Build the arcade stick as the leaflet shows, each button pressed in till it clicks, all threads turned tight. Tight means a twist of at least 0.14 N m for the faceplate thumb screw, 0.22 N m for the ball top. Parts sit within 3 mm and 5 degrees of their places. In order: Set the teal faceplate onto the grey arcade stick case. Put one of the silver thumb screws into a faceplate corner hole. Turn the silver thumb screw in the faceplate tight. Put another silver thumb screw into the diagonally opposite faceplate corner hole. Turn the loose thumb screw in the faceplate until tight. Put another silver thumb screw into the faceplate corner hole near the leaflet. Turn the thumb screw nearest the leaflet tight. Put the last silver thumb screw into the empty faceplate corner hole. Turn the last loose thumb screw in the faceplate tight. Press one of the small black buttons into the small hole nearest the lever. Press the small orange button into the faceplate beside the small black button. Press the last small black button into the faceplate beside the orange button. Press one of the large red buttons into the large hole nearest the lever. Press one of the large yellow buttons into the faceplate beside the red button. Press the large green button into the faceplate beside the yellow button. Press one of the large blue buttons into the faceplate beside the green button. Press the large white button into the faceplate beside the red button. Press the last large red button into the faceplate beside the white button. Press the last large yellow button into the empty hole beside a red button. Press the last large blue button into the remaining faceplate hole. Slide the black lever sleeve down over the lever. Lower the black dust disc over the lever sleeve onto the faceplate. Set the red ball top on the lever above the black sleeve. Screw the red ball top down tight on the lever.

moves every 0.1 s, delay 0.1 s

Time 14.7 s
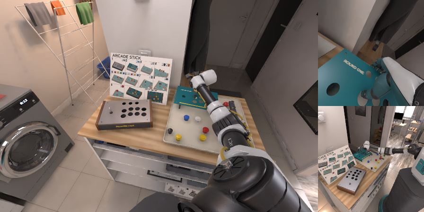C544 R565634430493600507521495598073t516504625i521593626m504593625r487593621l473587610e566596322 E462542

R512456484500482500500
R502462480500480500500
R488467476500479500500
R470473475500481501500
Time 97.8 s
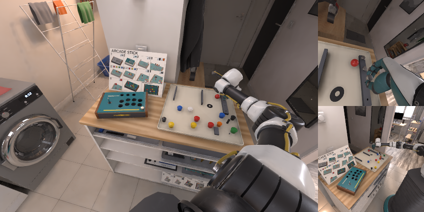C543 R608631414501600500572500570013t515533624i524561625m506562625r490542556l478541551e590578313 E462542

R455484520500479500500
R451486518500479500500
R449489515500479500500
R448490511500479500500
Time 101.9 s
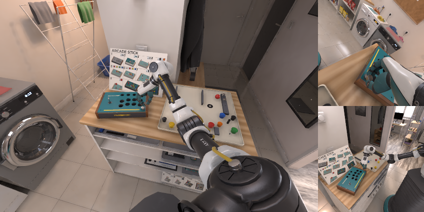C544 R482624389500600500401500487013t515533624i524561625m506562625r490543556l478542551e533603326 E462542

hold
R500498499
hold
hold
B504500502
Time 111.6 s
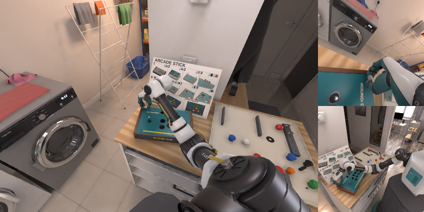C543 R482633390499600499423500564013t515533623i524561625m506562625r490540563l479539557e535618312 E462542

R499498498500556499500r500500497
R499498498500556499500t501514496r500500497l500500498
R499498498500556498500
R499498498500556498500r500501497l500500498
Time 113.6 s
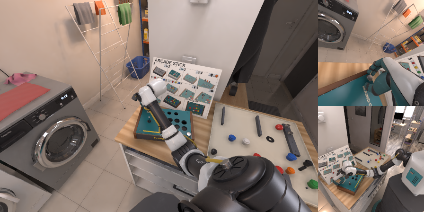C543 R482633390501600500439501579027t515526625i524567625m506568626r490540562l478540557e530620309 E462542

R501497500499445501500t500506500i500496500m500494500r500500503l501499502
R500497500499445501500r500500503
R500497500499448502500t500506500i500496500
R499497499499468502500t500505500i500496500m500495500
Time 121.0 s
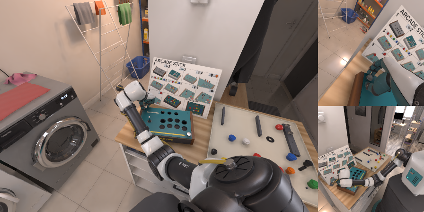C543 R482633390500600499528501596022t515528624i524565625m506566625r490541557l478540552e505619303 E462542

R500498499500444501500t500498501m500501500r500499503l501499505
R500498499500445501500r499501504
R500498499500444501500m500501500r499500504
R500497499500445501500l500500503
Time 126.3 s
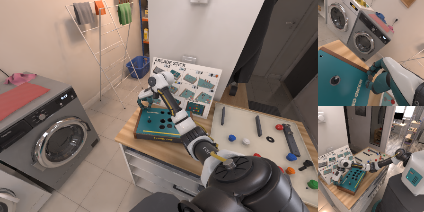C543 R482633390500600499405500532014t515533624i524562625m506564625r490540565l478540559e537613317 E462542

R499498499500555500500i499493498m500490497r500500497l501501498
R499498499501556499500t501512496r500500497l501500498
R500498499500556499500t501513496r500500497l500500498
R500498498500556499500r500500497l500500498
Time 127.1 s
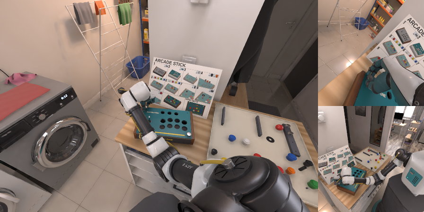C543 R482633390498600500526501596012t516534623i524561625m506563626r490540559l479540553e508621302 E462542

R501498498499552499500t500509497i499495498m500493497l500500499
R501498498500533499500t500503499i500498499m500497499
R501498498500509499500t500499500i500501500m500501500r500500501l500500501
R501498497499479500500t500497500i500503500m500503500l500500501
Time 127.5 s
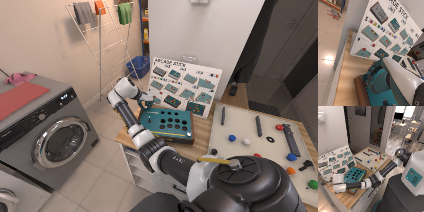C544 R482633390499600500579500561013t516534624i524561625m506563626r490541557l478541552e497612306 E462542

R502498497499458500500t500496500i500505500m500505500
R502499498500447500500
R501498499500445500500
R500498499500444500500t499498500r500500501l500500501
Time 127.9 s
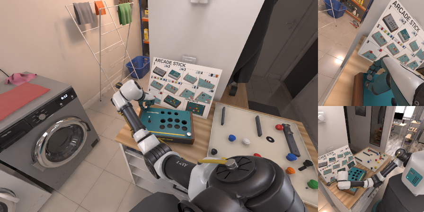C543 R482633390500600499545501589021t516530624i525566625m506567626r490541558l478541553e504618303 E462542

R500498499500443501500t499498501r500499503l500500502
R501499499500444501500t499497501i499501501r500498503l501498505
R501498499500444501500r500500505
R500498499500444501500
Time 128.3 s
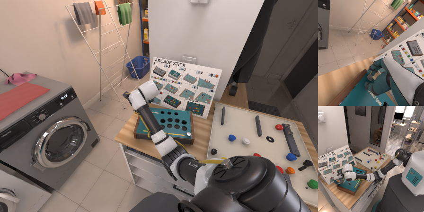C543 R482633390500600499472501596025t516527624i524567625m506568626r490540561l478540555e521623304 E462542

R500498499500444501500r500501503l500500502
R500498500500444501500r500500502
R501497500499445502500t500506500i500494500m500494500r500500502
R500497500499444502500
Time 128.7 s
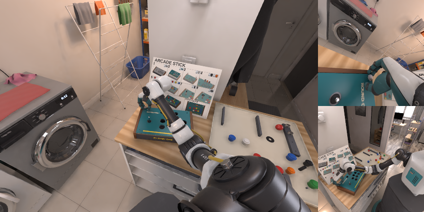C543 R482633390501600500414501551026t515526625i524568626m506568626r490540565l478539559e536616314 E462542

R500497499499448502500i500494500m500494500l501500501
R500497499500467501500t500501499i500498499m500499499
R500497498500491501500t500505498i500497498m500497498r500500499l501500500
R501497498500520500500t500512496i499494498m500495497r500500497l500500497
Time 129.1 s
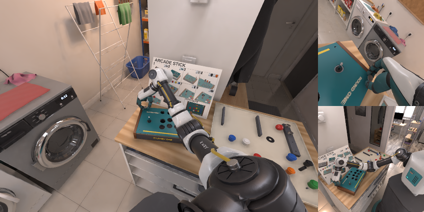C544 R482633390500600500401500489016t516531625i524562626m506563626r490540566l479539560e532606324 E462542

R501497498500542500500t501517494i499493498m499493497
R500497498500553500500t501513496i499494499m499494498r500500497l501500497
R499497498500555500500i499493498m499493497r500500497l501501497
R499497498500556500500t502513496i498492497m500492497r500500497
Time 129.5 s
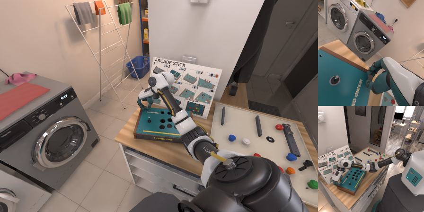C544 R482633390500600499405500532013t515534623i524561625m506563625r490540563l479539557e537613317 E462542

R499498498500556499500r500500497l500500498
R499497498500556499500t502514496m500492497r500500497l500500498
R500497498500556499500l500500498
R500497498500556499500
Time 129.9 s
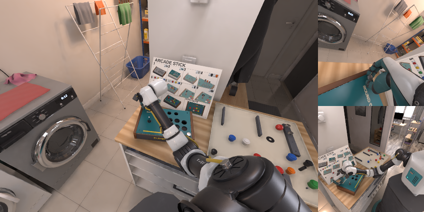C543 R482633390499600499453500588013t515534624i524561625m506562625r491540560l479540554e527622306 E462542

R500498498500555498500r499501498l500501498
R500497499500555498500
R500497499500556498500
R500497499500555499500t500511497i499492498m500493498r500502499l500501499
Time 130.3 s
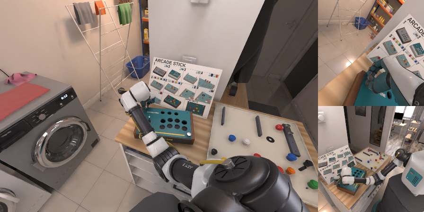C543 R482633390499600499526501596013t516534624i524562625m506562625r490540557l479541552e508621302 E462542

R500497498500552499500t499510497i499493498m500494498
R500497498500535499500
Rt500512496r500501499
Rt500514495i498492497m500493497
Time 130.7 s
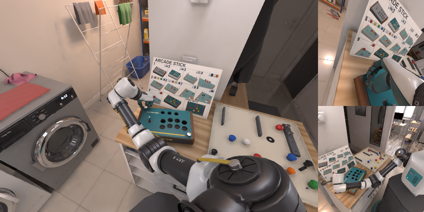C544 R482633390499600500580501560013t516533624i524561625m506562625r490542556l478542551e497611307 E462542

R501497497500500500500m500492497
hold
Rt500514495
R500497498500498500500t500507498i499496499m500496499
R500497498500496500500t500501500i501500500m500501500
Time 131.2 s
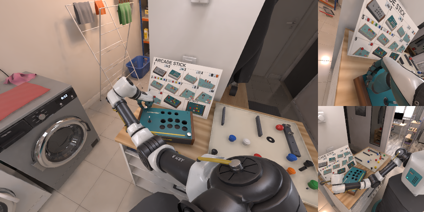C544 R482633389500600500582500558013t516534624i524561625m507562625r490543556l478542551e496611307 E462542

R500498497500485500500t500498500i500502500m500502500
R500498497500466501500t500496500i500504500m500504500
R501499498500451501500t499494500i499505500m500505500r500499502l500499501
R501498499500445501500i499505500r500498506l500498505
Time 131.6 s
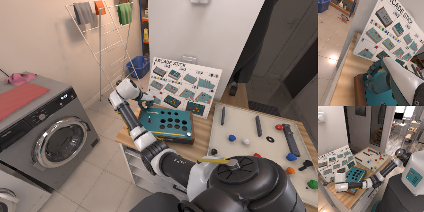C543 R482633389499600499561501579019t516531624i524565625m507565626r490543556l478542551e499614305 E462542

R501498499500444500500i500503500r500499505l500499504
R500498499501444500500i500501500r500499503l501498504
R500499499501444501500i500499500r500500502l501499504
R500498499500444501500r500500502l501499504
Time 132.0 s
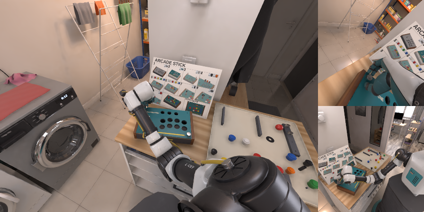C543 R482633390500600499491501600027t516527624i524569625m507568626r490541561l478539555e514622302 E462542

R500498499500444501500r500500502
R500497499500444501500r500500502
R500498498499444502500r500500502l500500501
R500497499499444502500r500500502
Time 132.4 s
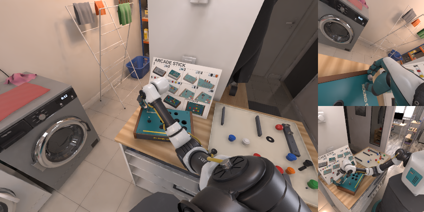C543 R482633390501600500425501566026t516526624i524568625m507568626r490541564l479539559e532620310 E462542

R500497500499445502500t499505500i500495500m500494500r500499502
R500497500500445501500
R499497499500456502500i500495500m500494500r500500501
R499497498500478501500t500504500i500495500m500499499
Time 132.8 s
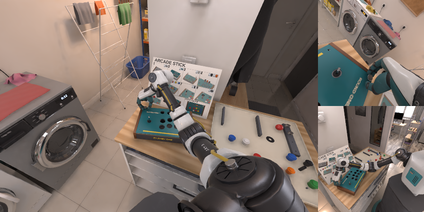C544 R482633390501600500400501499018t515530624i524564625m507564626r490540566l479539559e534609321 E462542

R500498498500507500500t501502500i500498500m500498499
R501498498500533500500t501508498i499497499m500495498r500500498l500501499
R501498497500549500500t501512496i499496498m499493498r500500497l501500497
R500498497500555500500t501513496i499494498
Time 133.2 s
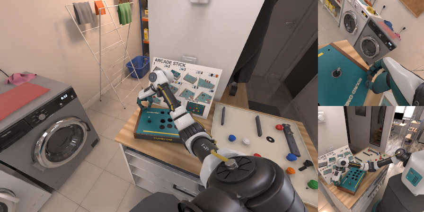C544 R482633390500600500401500514015t515532624i524562625m507563625r490540565l479539559e535609321 E462542

R499498498500556500500i499493497m499491496r500500497l501501497
R499498498500555500500t502513496i499492497m500490496r500500497l501500497
R499498498500556499500
R499498498500556499500r500500497l500500498
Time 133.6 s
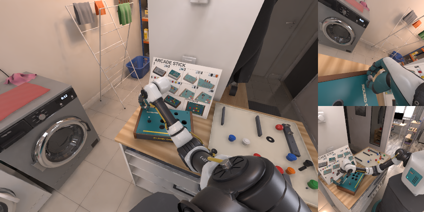C544 R482633389499600499437500578013t514534624i524561625m506562625r491540561l479540555e534619310 E462542

R499497498500556499500l500500498
R499497498500556499500
R499497498500556498500r499501498l500501498
R499498498500556498500
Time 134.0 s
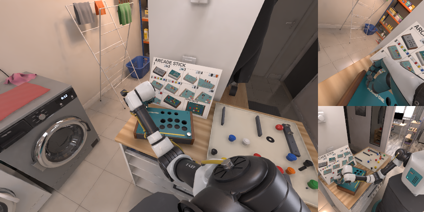C543 R482633390498600499508501600013t515534624i524561625m506562625r491540559l479539553e515622302 E462542

R499498498500555498500
R499497498500555499500r500501498l500501499
R500497498500544499500t500507498i499496499m500495498r500501499
R500497498500522499500t499500500i500499500m500500501r500500501l500499500
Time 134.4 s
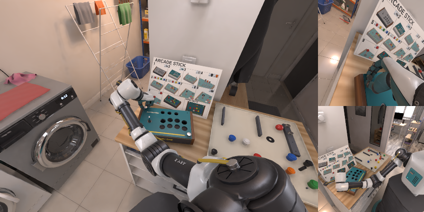C543 R482633390499600500573501568013t515534624i524561625m506562625r490541557l479541551e500615304 E462542

R500497498499493499500t500498500i500502500m500502500r500499501l500499501
R500498497499468500500t500496500i500504500m500504500
R501498497500451500500t500496500i500505500m500505499
R501498498501445500500
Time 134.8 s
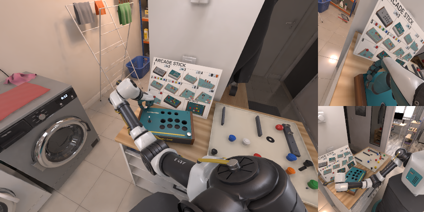C543 R482633389499600499561501579019t515531624i524565625m507565625r490541558l478540552e499614305 E462542

R501498499501445500500m500502500
R500498499500445501500t500498500r500500503l501499502
R500498499500444501500t500498500r500500504l501499505
R500498499500444501500t500498500i499500500
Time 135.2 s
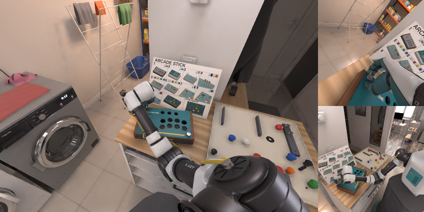C543 R482633390500600499490501600024t515528624i524567625m507568625r490540559l478540553e514622302 E462542

R500498499500445501500r500500502
R500498499500445501500t500499500r500500502l500500502
R500498499500445501500r500500502l500500502
R500498500499445501500r500500502
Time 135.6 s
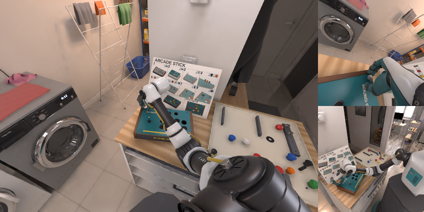C543 R482633389501600500425501566026t515526624i524567625m507568625r490540563l479539557e532620310 E462542

R500497500499445502500t500504500i500496500m500495500r500500503l500500502
R501497500499444502500
R500497500500457502500t500504500i500496500m500495500
Rt500504500i500495500
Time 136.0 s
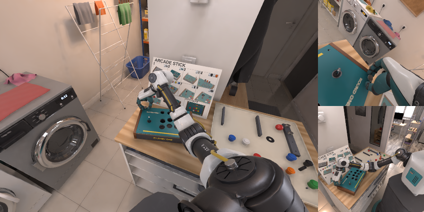C544 R482633390500600500400500498019t515529624i524564625m507564626r490540566l478539560e535609321 E462542

R500498498500507500500m500500499
R501497497499533499500t500501500i500500499m500499500
R501498497499549499500t501507498i499498499m500496499r500500499l501500499
R500498497500554500500t502512496i499495498m499492498r500500497l501500497
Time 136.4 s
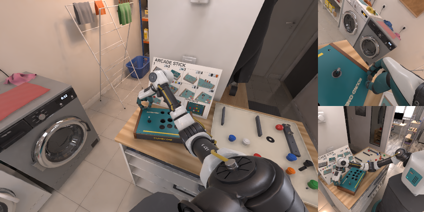C544 R482633390500600499401500514016t515531624i524562625m507564626r490540566l478539560e535609321 E462542

R499499498501555500500t502514495i499493498m499490496
R499498499501556500500t501514496i499492498m499489496r500500497
R499498499500556499500t501513496r500500497l501500497
R499498498500556499500
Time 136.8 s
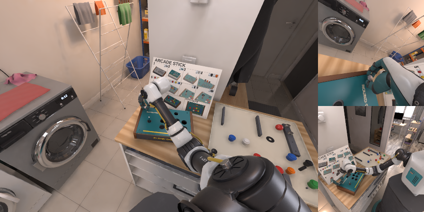C543 R482633390499600499437500578013t516534623i524561625m506562626r490540563l479539557e533619310 E462542

R500498498500555499500r500500497
R500498498500556499500r500500497l500500498
R500498498500556499500
R500498498499556498500
